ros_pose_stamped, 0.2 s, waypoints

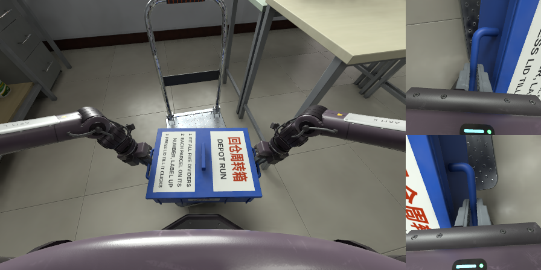R 430 -223 382, -1 33 -95, 2 -95 -33, 12. L 424 218 384, 0 -33 -94, 0 -94 33, 12. Base. Head 0 54. Camera 128 0 997, 58 0 -81, 0 -100 0
right_pose: {position: {x: 0.4297, y: -0.2230, z: 0.3817}, orientation: {x: -0.986, y: -0.011, z: 0.002, w: 0.165}}
right_gripper: {position: 0.0117}
left_pose: {position: {x: 0.4241, y: 0.2181, z: 0.3836}, orientation: {x: 0.986, y: 0.002, z: 0.001, w: 0.166}}
left_gripper: {position: 0.0117}
base: {forward: 0.0000, left: 0.0000, turn_left: 0.000}
head: {pan: -0.001, tilt: 0.943}

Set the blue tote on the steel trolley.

right_pose: {position: {x: 0.4583, y: -0.2269, z: 0.3589}, orientation: {x: -0.987, y: -0.029, z: 0.001, w: 0.157}}
right_gripper: {position: 0.0000}
left_pose: {position: {x: 0.4335, y: 0.2159, z: 0.3599}, orientation: {x: 0.987, y: 0.028, z: 0.005, w: 0.158}}
left_gripper: {position: 0.0000}
